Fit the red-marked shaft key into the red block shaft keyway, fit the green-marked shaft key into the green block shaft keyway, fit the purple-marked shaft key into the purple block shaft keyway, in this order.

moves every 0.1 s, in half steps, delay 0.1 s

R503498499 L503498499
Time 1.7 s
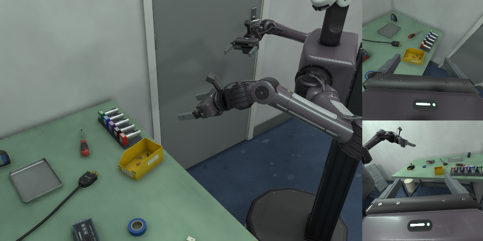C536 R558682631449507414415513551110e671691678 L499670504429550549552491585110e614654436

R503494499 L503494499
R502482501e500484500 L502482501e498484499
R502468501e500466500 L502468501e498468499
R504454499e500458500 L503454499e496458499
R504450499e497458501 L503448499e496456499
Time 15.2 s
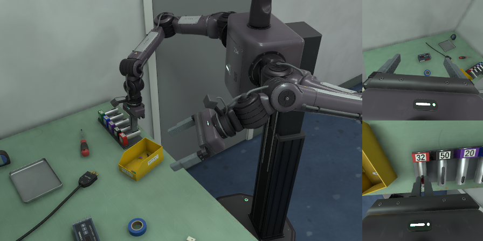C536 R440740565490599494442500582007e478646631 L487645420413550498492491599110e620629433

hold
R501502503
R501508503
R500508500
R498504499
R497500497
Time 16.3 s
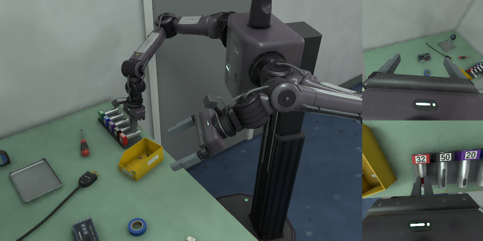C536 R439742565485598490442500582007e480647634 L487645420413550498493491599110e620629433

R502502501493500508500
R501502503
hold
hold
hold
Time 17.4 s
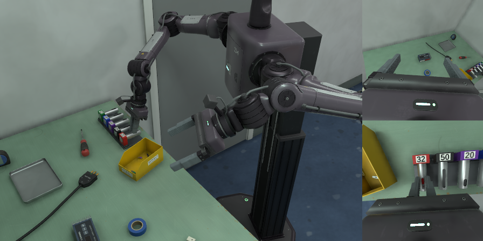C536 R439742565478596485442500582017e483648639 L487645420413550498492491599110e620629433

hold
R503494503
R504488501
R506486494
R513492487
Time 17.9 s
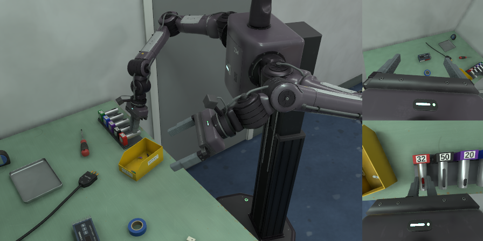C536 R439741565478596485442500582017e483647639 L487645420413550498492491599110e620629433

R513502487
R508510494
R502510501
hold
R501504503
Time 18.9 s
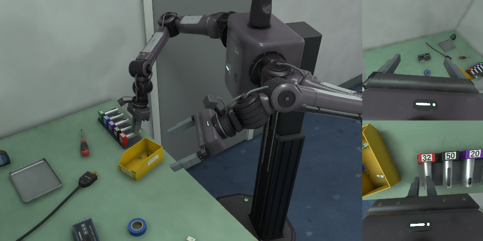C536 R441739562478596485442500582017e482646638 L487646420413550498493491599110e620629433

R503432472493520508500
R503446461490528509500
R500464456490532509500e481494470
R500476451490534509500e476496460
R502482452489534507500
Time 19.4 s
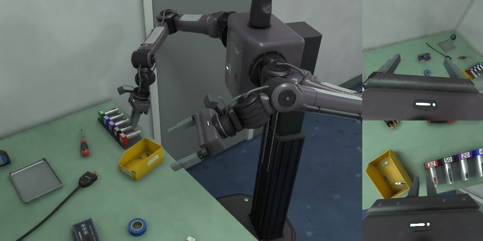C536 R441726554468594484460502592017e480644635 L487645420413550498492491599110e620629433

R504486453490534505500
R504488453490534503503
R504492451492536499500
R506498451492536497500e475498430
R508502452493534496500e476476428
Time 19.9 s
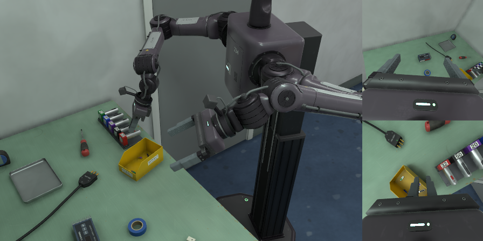C536 R441722540460591488492509599017e473645621 L487645420413550498492491599110e620628433

R507506454494534494500e480466423
R507510456495536490500e486468419
R507512456498536489500e492474413
R509514456500534487500e496478412
R510520459501532485500e502482414
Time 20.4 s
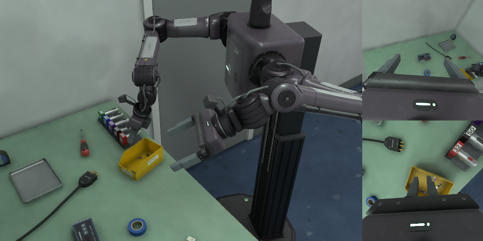C536 R443725526465594497527513595020e469638599 L487645420413550498492491599110e620628433

R507520460501532485500e508488416
R509520463501532485500e512498422
R509516469502526488500e515506438
R507512479501518492500e512504453
R505506491
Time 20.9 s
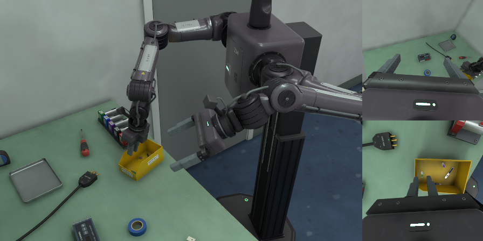C536 R444730515478597507555506583020e471636578 L487646420413550498492491599110e620629433

R502500501501502498500
hold
hold
R493516508
R485536514499500502500
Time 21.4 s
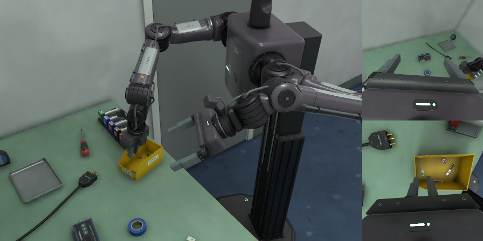C536 R445731514481598508558505581020e472636575 L487645420413550498492491599110e620628433

R488558511
R496570507
R501566503
R501552503
R501538503
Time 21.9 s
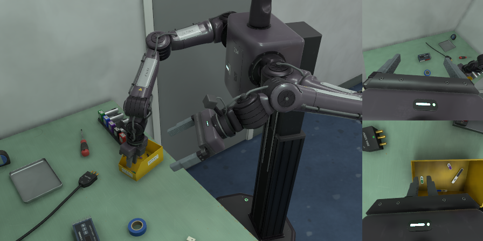C536 R442747515480598508558505581020e473645573 L487646420413550498492491599110e620628433

R503526503
hold
R501502503
hold
hold
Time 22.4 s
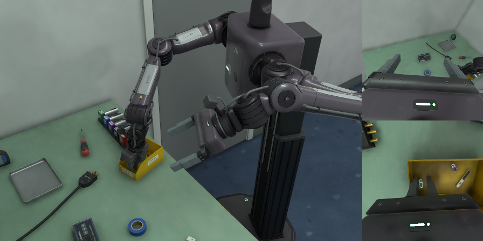C536 R442753515480598508558505581020e474649572 L487645420413550498492491599110e620628433

R501498503500500500480
hold
hold
hold
hold
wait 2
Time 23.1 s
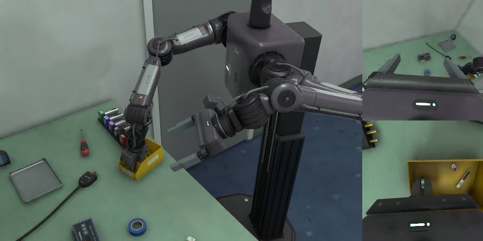C536 R442753516480598508558505581007e474649572 L487645420413550498492491599110e620628433

hold
R504476501
R502450501
R501424503
R502408505500500500500e490442516
R498400512499496502500
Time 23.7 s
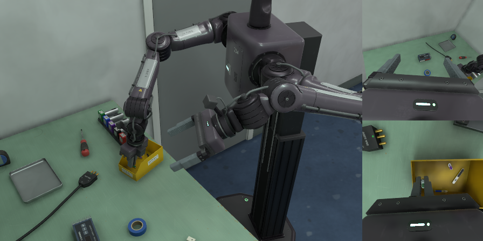C536 R442744515480598508558505581007e473643574 L487646420413550498493491599110e620628433

R493402521500492506500e493430527
R488430542501486515500e494432542
R480460563502480524500e494448559
R477478573501476528500
R477486574502476526500e496486579
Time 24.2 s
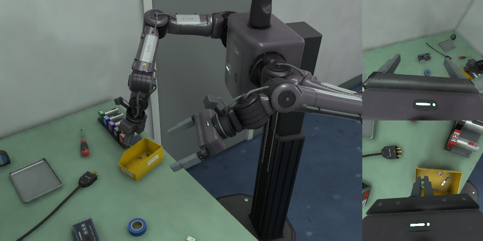C536 R438722526465594505546512588007e470624591 L487646420413550498493491599110e620629433

R476488576502474524500
R475490578504472525500
R476492583505472523500
R478494590507472522500
R476498595509470518500e534508617
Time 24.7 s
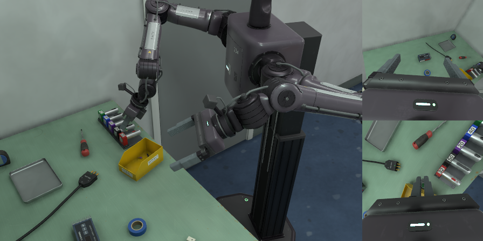C536 R432720545446584497521516596007e471621610 L487645420413550498493491599110e620628433

R474502599511470512500e547534633
R476506602512470508500e562550633
R476510602513468505500e575548621
R478514602513468498500e574536597
R478518600515470494500e570530573
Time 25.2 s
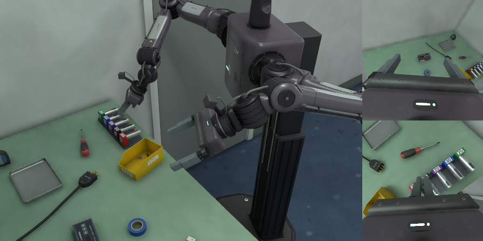C536 R424721575440579489488505599007e491631649 L487645420413550498493491599110e620628433

R482524595514468490500e555520550
R483526593513468486500e536508531
R483526587510470482500
R488528583510472478500
R490528579510474478500
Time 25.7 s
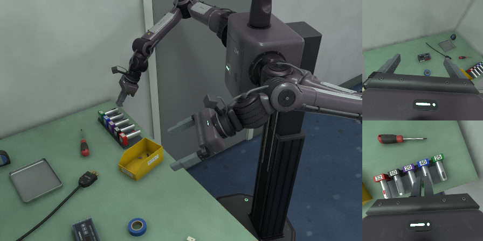C536 R419729601456588482460498592007e500634658 L487645420413550498493491599110e620629433

R489526575510474478500
R494520559508480482500e478506484
R496512541506486487500
R499506521
R502502507501498498500
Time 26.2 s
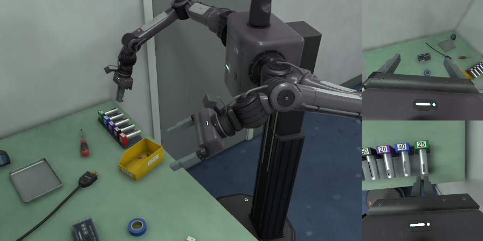C536 R417734616474595482444500583007e497634655 L486645420413550498493491599110e620628433

hold
R502498501
hold
hold
R501498498
hold
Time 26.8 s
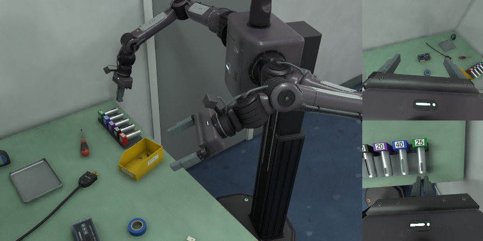C536 R417735617475595482443500582007e496634655 L487645420413550498492491599110e620628433

hold
R502500501
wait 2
R493502496506498494500
R485506488512498485500
R477510481516498478500
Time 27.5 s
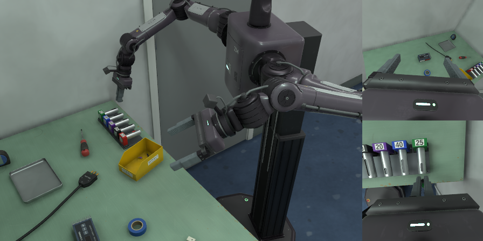C536 R416735616477596483442500582007e494634653 L487645421413550498493491599110e620628433

R473512480519500475500
R477510481516500478500
R486510485512500485500
R494514494507500492500
R496514499
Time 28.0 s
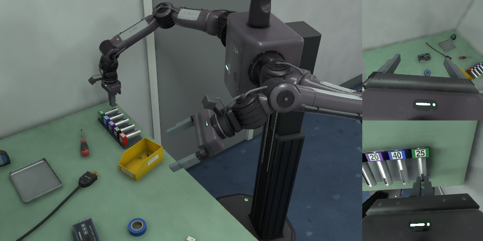C536 R410739611497600497442501581007e477635631 L486646420413550498492491599110e620628433

R500510500
hold
hold
hold
R502502501
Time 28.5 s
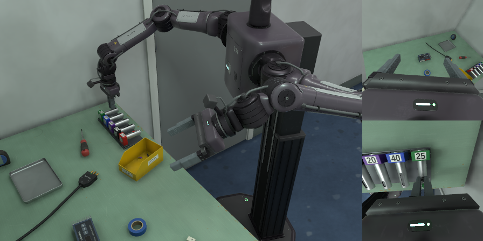C536 R409741611498600498442500581007e476637628 L487645420413550498492491599110e620628433

R502506501
R502506501
R500504500
R497500497499500502500
R493500496498500506500
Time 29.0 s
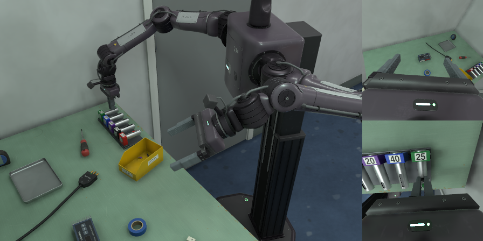C536 R409742611498600498442500582007e475638627 L487645420413550498492491599110e620628433

R493500496492498510500
R498500499488498515500
R498502499487500519500
R500504500488500517500
R502504501492500512500
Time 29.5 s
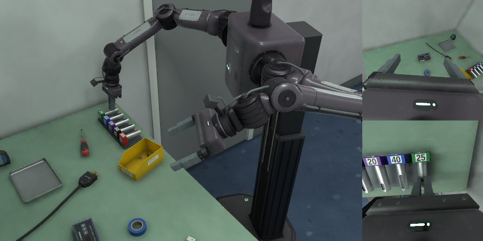C536 R408742610485598490442500582007e481638638 L487645420413550498493491599110e620628433

R502502501
R502502501
hold
hold
hold
R502502501500500500510
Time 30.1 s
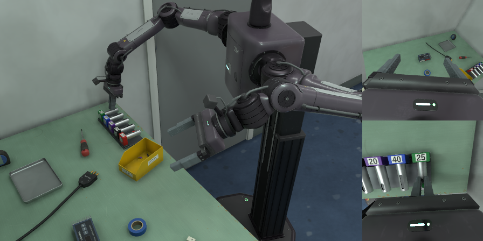C536 R408742610483598488442499582007e483638640 L487645420413550498492491599110e620628433

hold
hold
hold
hold
hold
R504492499
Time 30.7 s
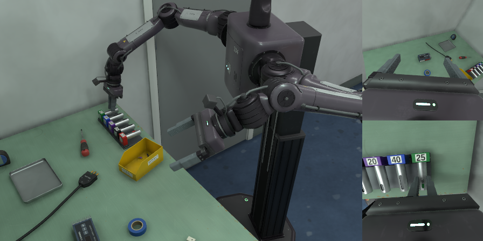C536 R408743610483598488442500582017e482638640 L486645420413550498492491599110e620628433

R504486499
R508486494
R513492486
R513502486
R508510494
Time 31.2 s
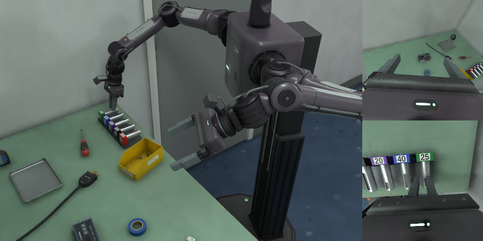C536 R410741608483598488442499582017e483637641 L487645420413550498493491599110e620628433

R504510499
R502506501
hold
hold
R502484501
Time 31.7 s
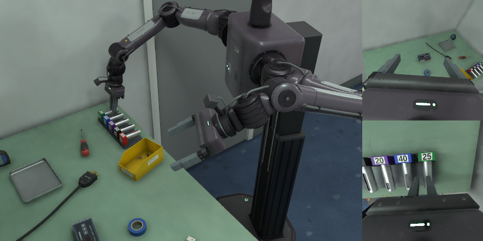C536 R410742608482598489442499582017e483638641 L487645420413550498493491599110e620628433

R503460499498500499500
R507438486495504509500
R517434468494510517500
R521448457492516523500
R522468448492520525500
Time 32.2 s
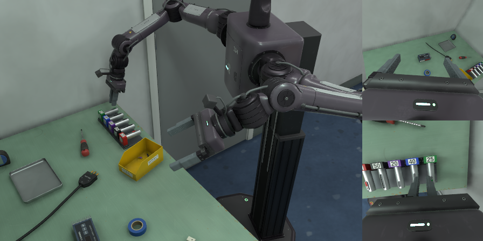C536 R413728601471595486448497586017e490633649 L487645420413550498493491599110e620628433

R524478443491520526500
R525480439489520526500e516504516
R530480436488522523500e511502506
R534480431486524523500e496504499
R541486425485526518500
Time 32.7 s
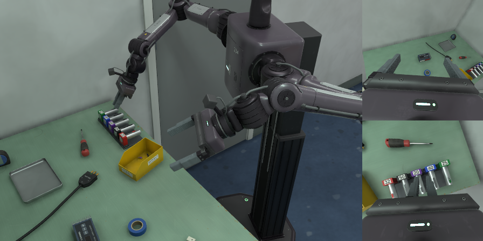C536 R419723586449585486466496594017e495634653 L487645420413550498492491599110e620629433

R543490418485526512500
R544494414485526506500
R546498414488526498500
R550504418489526490500
R551508418489528483500
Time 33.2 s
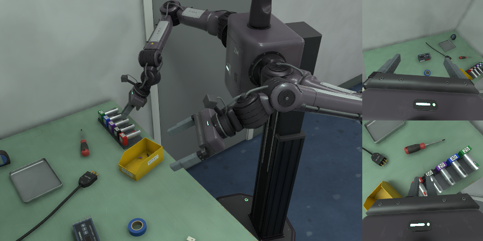C536 R431722563441580489491506599017e485637643 L487645420413550498492491599110e620629433

R549512426493526478500e447508401
R544514433496524475500
R542516438497524472500e469506407
R542518445500522470500e473490412
R538516450502520471500e481478415
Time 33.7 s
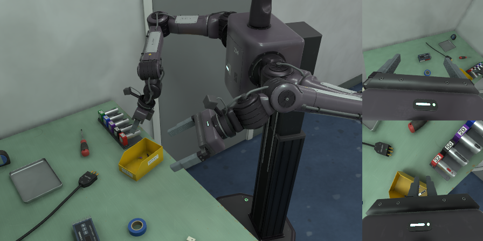C536 R443726543459591497517511598017e472640617 L487646420413550498492491599110e620629433

R537518454502518471500e487474420
R534518457502518471500e493480428 Le497502497
R533514459501516473500e497492434
R526510467501512477500e500498451
R520508477500510483500e502498465
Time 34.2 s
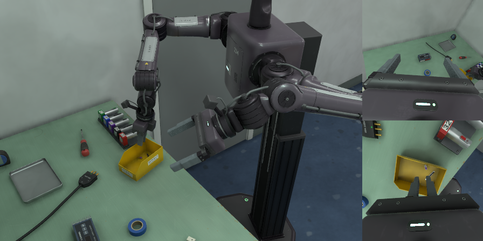C536 R453731530485599504535502594017e469635596 L487646420413550498492491599110e620628433

R512504489e500498481
Le495500496
R501500503500500500500
hold
hold
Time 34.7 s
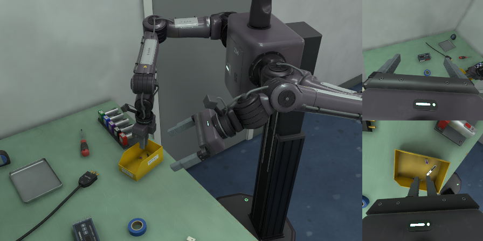C536 R454732527490599504538500592017e469635592 L487645420413550498492491599110e620629433

R490500518
R478504533500498500500
R475522536
R481542531
R490560518e502526501
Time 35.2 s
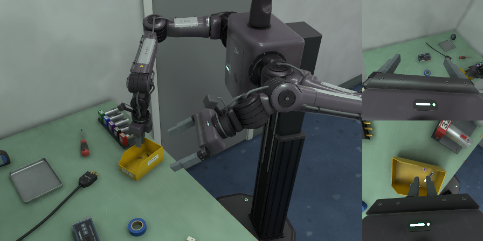C536 R450737534491599504537499593017e469637596 L487645420413550498492491599110e620628433

R496566505e501530485 Le495498496
R502560501
R504548501
R501534503
R501524504
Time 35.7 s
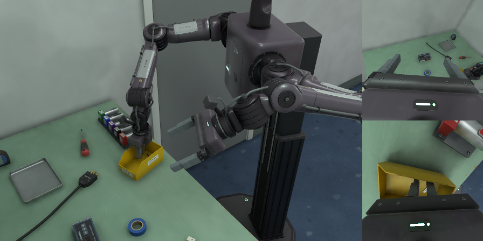C536 R449751534491599505537499593017e469644594 L487646420413550498492491599110e620628433

R501510503
hold
R502498501
hold
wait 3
R501498504
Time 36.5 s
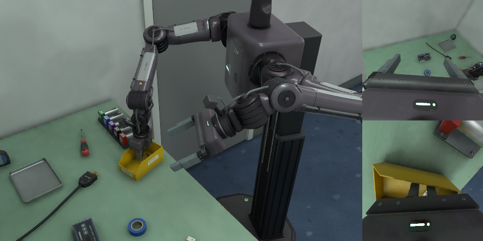C536 R449753534490599504537500593017e469646593 L487645420413550498492491599110e620628433

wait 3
R501498503500500500483
hold
hold
R502500501
hold
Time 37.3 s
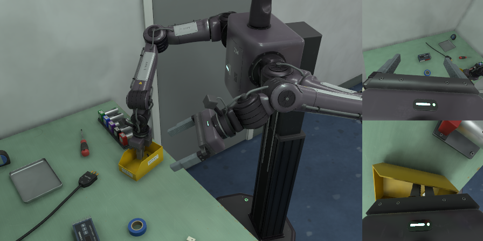C536 R449753534490599504537500593000e469645593 L487645420413550498493491599110e620628433

hold
hold
hold
R501482503
R501460503499500502511
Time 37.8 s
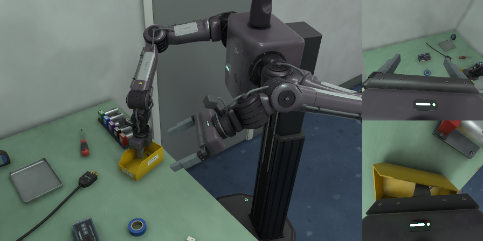C536 R449753534491599504537499593000e469645593 L487645420413550498492491599110e620628433

R501438503
R504422501500500500517
R512422489
R522434478e501464485
R525462471
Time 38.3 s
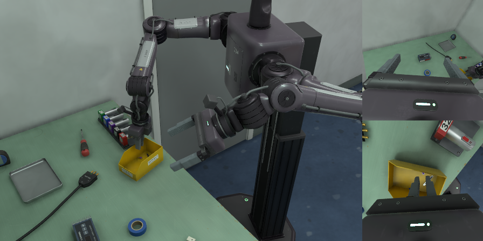C536 R450736533490599504537500593017e469637597 L487645420413550498493491599110e620628433

R525486471
R515496482
R505498498
hold
hold
